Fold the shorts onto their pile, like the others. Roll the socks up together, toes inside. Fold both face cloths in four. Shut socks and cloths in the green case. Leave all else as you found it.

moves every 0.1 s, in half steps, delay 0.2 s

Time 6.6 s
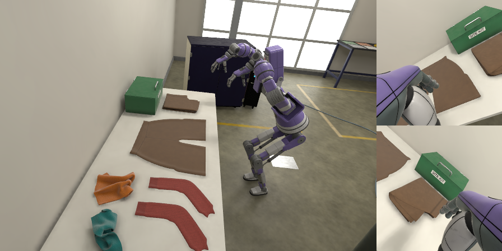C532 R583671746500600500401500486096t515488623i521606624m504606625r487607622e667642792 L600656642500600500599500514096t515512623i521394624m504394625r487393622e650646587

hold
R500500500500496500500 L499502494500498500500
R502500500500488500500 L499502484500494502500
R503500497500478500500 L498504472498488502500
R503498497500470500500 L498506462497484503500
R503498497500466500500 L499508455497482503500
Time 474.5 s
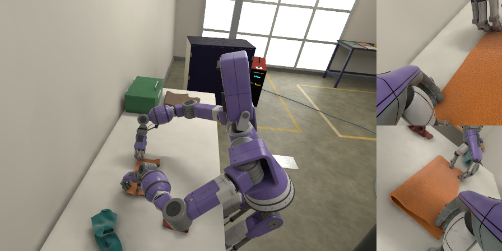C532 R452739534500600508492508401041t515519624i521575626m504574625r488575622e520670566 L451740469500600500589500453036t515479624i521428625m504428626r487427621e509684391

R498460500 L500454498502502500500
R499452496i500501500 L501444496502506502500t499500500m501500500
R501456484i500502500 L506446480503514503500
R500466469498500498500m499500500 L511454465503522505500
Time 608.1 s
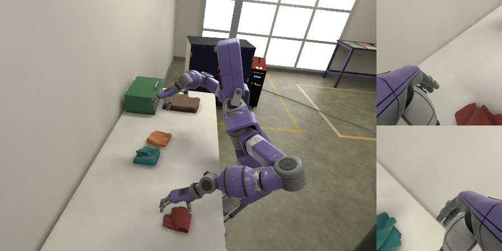C532 R475674570483598496404482479060t515510624i521584625m504584625r488585622e544651640 L507712421491600500600509496096t515513623i521396625m504394626r487394622e601634402

L519520514499496506500
L524526517499496506500
L524530517502496508500
L522532516502494508500
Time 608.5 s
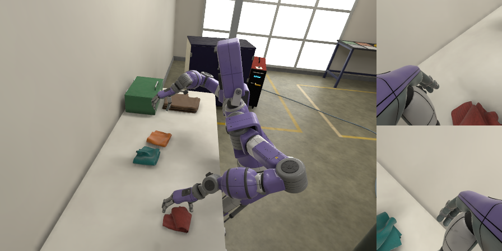C532 R475674570483598496404482479060t515510624i521584625m504584625r488585622e544651640 L510715423488599500599512498096t515513623i521396625m504394626r487394622e604637403

L517536515500494508500
L512538510500496508500
L508540507
L505542505500498502500
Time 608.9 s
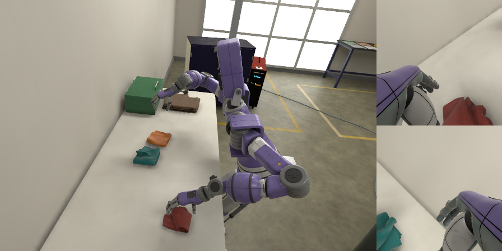C532 R475674570483598496404482479060t515510624i521584625m504584625r488585622e544651640 L514722426482598499598518501096t515513623i521396625m504394626r487394622e611646404

L505542503
L505542503500498502500
L502536502
L500532500500498500500
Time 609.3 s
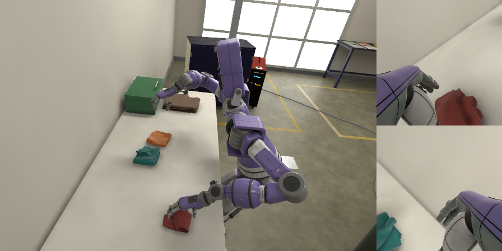C532 R475674570483598496404482479060t515510624i521584625m504584625r488585622e544651640 L515730427480598499598520503096t515513623i521396625m504394626r487394622e612654405

L500526500500498500500
L500518500
L502508500
hold
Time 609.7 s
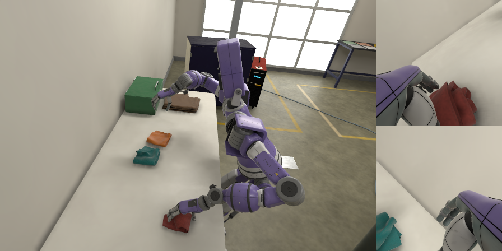C532 R475674570483598496404482479060t515510624i521584625m504584625r488585622e544651640 L515737427479598499598521504096t515513623i521396625m504394626r487394622e612660406

L500500500
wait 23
L500502500500500498500t500495502i500501501m500501500r500501500
L500502500499500496500t500490502i500505501m500505500r500505500
L500502500501500496500i500506501
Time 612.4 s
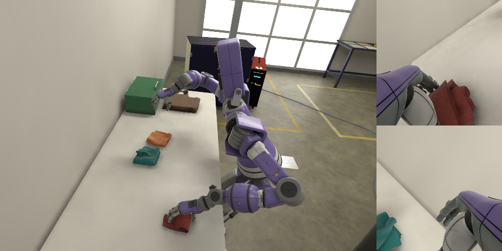C532 R475674570483598496404482479060t515510624i521584625m504584625r488585622e544651640 L515737427479598499598521504096t515513623i521396625m504394626r487394622e612661406

L498502500501500496500t500495500i500506500m500504500r500504499
L498502500499500496500i500504500m500504500r500504499
L500500500499500496500i500504500m500504500r500504500
L500500500501500496500i500504500m500504500r500506500
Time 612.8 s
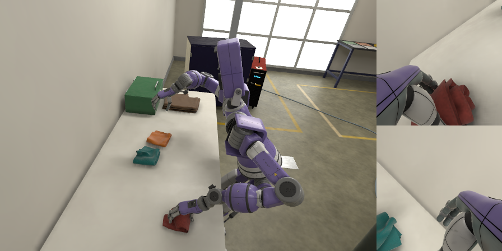C532 R475674570483598496404482479060t515510624i521584625m504584625r488585622e544651640 L515738427482598500598518504088t515504625i521403626m504398626r487399622e610660405

L500502500501500496500t500499499i500504500m500504500r500506500
Lt500496500i500504500m500505500r500505500
L500502500500500498500t500495500i500504500m500505500r500506500
Lt500495500i500504500m500505500r500505500
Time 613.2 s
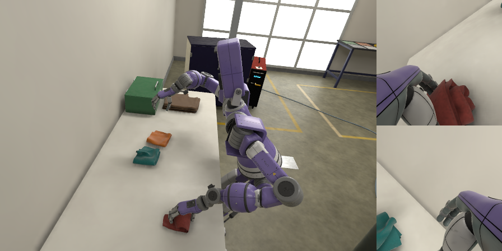C532 R475674570483598496404482479060t515510624i521584625m504584625r488585622e544651640 L515738427485599500599515504082t515503624i521408626m504404626r487406621e608659404

Lt500495500i500504500m500505500r500505500
Lt500495500i500504500m500505500r500505500
Lt500495500i500504500m500505500r500505500
Lt500495500i500504500m500505500r500505500
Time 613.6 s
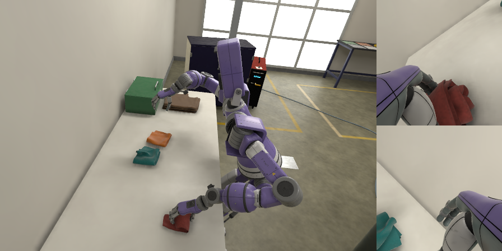C532 R475674570483598496404482479060t515510624i521584625m504584625r488585622e544651640 L516738427486599500599514504070t515496624i521413626m504410626r487412621e608658404

Lt500495500i500504500m500505500r500505500
Lt500495500i500505500m500505500r500505500
Lt500496500i500505500m500505500r500505500
Lt500496500i500505500m500505500r500505500
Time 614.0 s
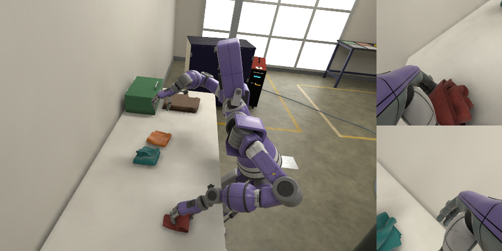C532 R475674570483598496404482479060t515510624i521584625m504584625r488585622e544651640 L516738427486599500599514504059t515491624i521418626m504416626r488419621e608658404

Lt500496500i500505500m500505500r500505500
Lt500496500i500506500m500506500r500505500
Lt500496500i500506500m500505500r500505500
Lt500495500i500506500m500506500r500505500
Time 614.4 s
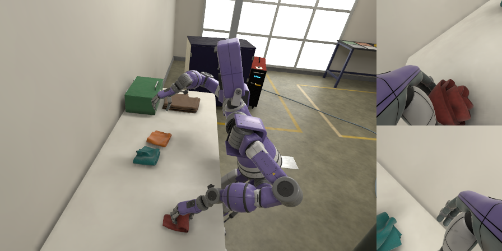C532 R475674570483598496404482479060t515510624i521584625m504584625r488585622e544651640 L516738427486599500599514504048t515486624i521424626m504423626r488425621e608658404

Lt500495500i500506500m500506500r500505500
Lt500495500i500506500m500506500r500505500
Lt500495500i500507500m500506500r500505500
Lt500494500i500507500m500506500r500505500
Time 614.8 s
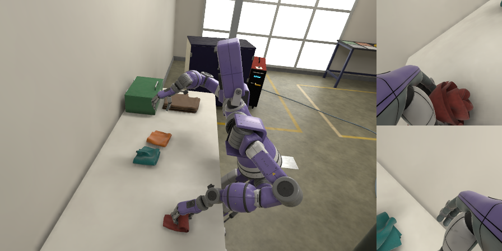C532 R475674570483598496404482479060t515510624i521584625m504584625r488585622e544651640 L515738427486599500599514504036t515481625i521431626m504430626r488431622e608658404

Lt500494500i500507500m500506500r500505500
Lt500493499i500508499m500506499r500505500
Lt500493499i500508499m500506499r500505500
Lt500493499i500508499m500506499r500505500
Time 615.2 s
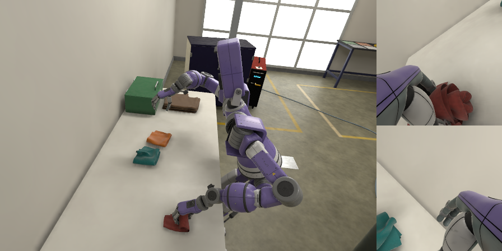C532 R475674570483598496404482479060t515510624i521584625m504584625r488585622e544651640 L515738427486599500599514504024t515477625i521438626m504438626r488438622e608658404

Lt500498500i500508499m500505500r500505500
Li499503499m500506500r500506500
Lm500506500r500506500
Lt501496499m500507499r500506499
